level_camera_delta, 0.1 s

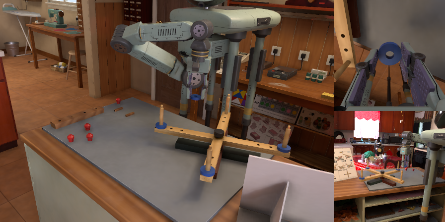R 131 379 1022, -1 100 0, -96 -1 27, 39. Base. Camera 556, 2 41 91, 100 -4 0

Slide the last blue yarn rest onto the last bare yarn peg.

R551485510500495499491
